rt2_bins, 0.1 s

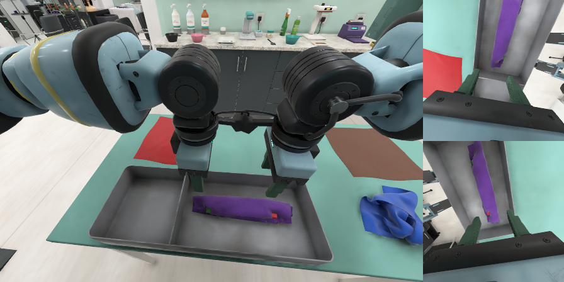R 381 -127 977, 1 0 -100, 99 -10 1, 58. L 394 22 976, 0 0 -100, -99 11 0, 61. Base. Head 0 46. Camera 210 0 1268, 70 0 -72, 0 -100 0

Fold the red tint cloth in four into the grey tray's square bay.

0 128 128 128 128 128 128 120 128 128 128 128 128 128 114 134 139 128 128 128
